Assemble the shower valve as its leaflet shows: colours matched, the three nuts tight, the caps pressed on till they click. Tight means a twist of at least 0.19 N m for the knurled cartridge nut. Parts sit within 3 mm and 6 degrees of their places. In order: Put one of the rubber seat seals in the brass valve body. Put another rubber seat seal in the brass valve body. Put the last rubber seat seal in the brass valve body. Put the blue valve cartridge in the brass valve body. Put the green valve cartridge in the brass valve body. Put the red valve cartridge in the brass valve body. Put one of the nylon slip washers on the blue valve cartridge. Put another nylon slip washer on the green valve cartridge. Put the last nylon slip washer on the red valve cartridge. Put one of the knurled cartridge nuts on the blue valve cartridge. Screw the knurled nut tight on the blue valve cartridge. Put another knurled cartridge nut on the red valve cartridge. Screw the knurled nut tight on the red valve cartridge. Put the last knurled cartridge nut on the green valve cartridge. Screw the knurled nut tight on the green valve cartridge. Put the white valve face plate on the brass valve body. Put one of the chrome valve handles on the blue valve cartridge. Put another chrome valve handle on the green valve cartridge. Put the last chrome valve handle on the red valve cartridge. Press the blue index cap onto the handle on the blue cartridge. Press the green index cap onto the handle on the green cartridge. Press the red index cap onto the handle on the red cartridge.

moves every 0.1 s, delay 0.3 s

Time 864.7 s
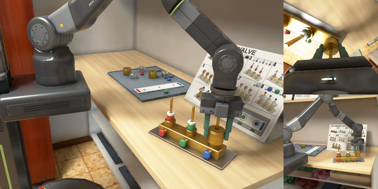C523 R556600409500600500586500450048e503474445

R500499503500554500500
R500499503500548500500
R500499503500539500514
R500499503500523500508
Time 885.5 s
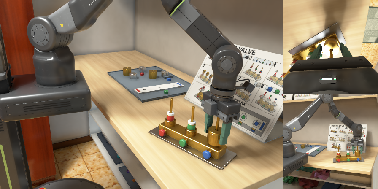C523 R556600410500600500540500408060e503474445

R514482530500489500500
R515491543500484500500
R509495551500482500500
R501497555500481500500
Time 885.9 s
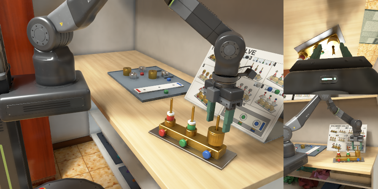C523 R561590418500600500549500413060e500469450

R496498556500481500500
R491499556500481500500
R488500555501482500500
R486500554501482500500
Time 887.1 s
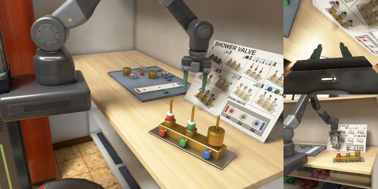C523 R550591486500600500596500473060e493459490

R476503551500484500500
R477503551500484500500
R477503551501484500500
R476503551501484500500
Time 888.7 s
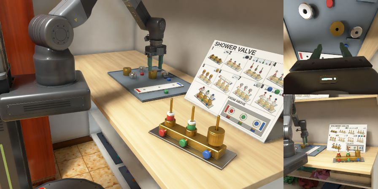C523 R515598577500600499574500567060e468468541

R499500504
hold
hold
hold
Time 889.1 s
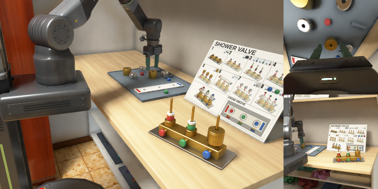C523 R514600586500600500567500574060e467471546

hold
R500499498
R501499497
hold
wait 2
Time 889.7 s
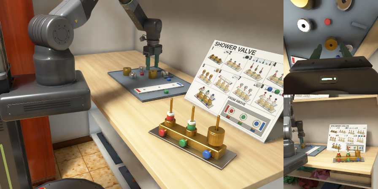C523 R514600585500600500567500574060e467471545

R500510498
R502520498499501501500
R502522498
R500518499500500500500
R499510498
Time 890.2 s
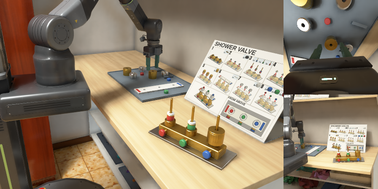C523 R514603585500600500567500574060e469474547

hold
hold
R499499499500500500479
hold
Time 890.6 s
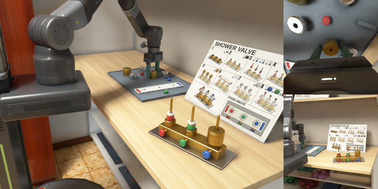C523 R514610585500600499567501574060e470478549

hold
hold
hold
R500499499
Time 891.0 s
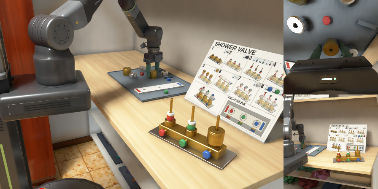C523 R514610585500600499567501574046e470478549

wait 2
R500488493501500500490
R501477484
R503473469
R504477456
R505480449
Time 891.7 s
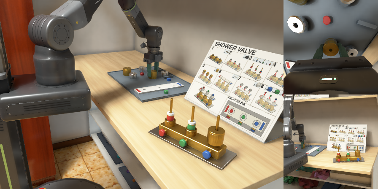C523 R515607583500600500567500574047e470474546

R505482448
R505484447
R505486447
R505486446
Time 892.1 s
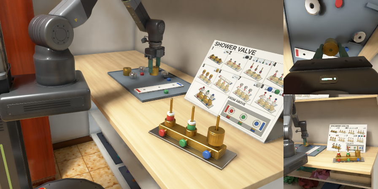C523 R516598564500600501567500574046e471462533

R505486446
R505487447
R505487447
R505487447
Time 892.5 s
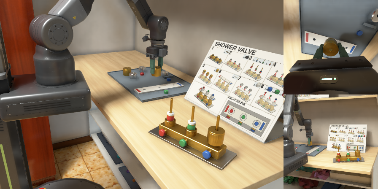C523 R518592541500600501567500574046e472454520

R505487447499501500500
R505488447
R505488446
R505488446
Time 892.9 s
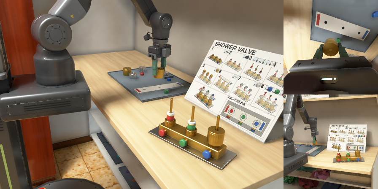C523 R519587519499600501567500574046e473448506

R505488447
R505488447
R505488447
R505489447
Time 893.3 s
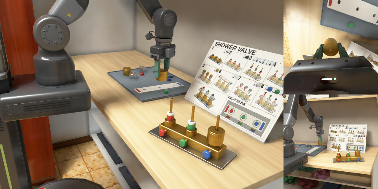C523 R521581493499600500568500573046e473444492

R505489447
R505490446
R505490446
R506491447
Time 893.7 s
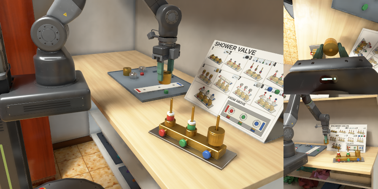C523 R523577473499600500568500573046e472442480

R505492449
R504496458500501499500
R503500469
R502501484499500500500
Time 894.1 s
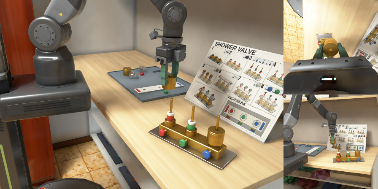C523 R525573447499600500568500573046e472442468

hold
hold
hold
hold
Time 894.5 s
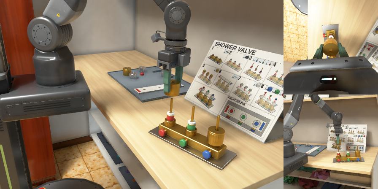C523 R525574438500600500568500573046e473443464

R499499500
hold
R499499501
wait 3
R498511502
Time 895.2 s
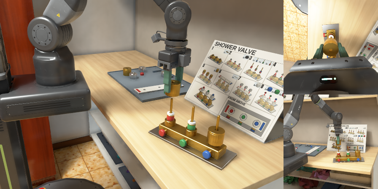C523 R526574438500600500568500573046e473443464

R498524503
R498529502
R498526501
R498522500
R499519500
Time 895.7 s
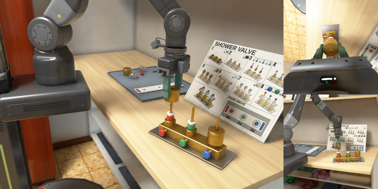C523 R525582439500600500568500573046e480447463

R499521500
R499523501
R498520501
R499513501
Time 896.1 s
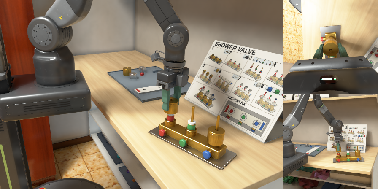C523 R525592439500600500568500573046e487453462

R499506500
hold
hold
R498501501500522500500
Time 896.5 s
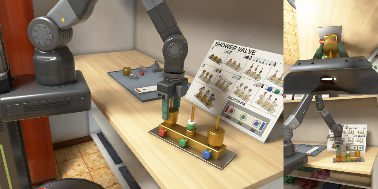C523 R526599439500600500568500573046e491457461

R498501501500545500500
R498501501500554500500
R498501501500555500500
R498501501500555500500
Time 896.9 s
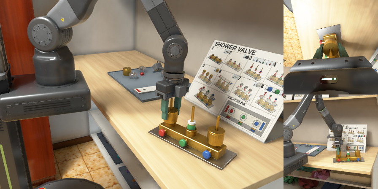C523 R526599439500600500592500539046e492457461

R498501501500555500500
R498501501500554500500
R497501501500554500500
R497501501500555500500
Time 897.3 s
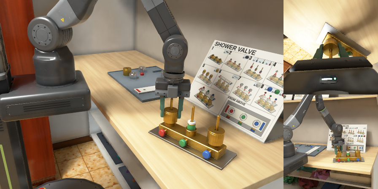C523 R526599439500600500592500460046e492457461

R497501501500554500500
R497501501500548500500
R497501501500539500514
R497501501500523500510
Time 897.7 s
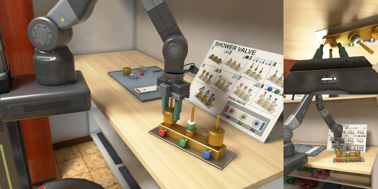C523 R526599439500600500536500407046e492457461

hold
R497501501500502500500
hold
hold
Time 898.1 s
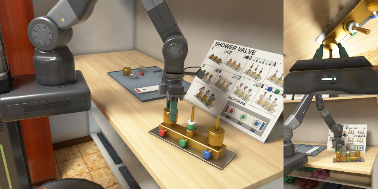C523 R526599439500600500509500400046e492457461

R499499501500496500500
R499499501500477500500
R499499500500457500500
R499499500500448500500
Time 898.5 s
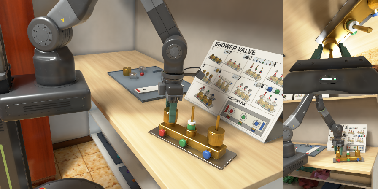C523 R525599439500600500511500401056e492457461

R499499500500446500500
R499499501500445500500
R499499501500445500500
R499499500500446500500
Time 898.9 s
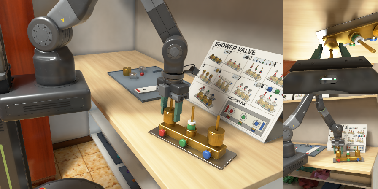C523 R525599439500600500573500432056e492457461

R499499500500446500500
R499499500500446500500
R499499501500446500500
R498499501500445500500
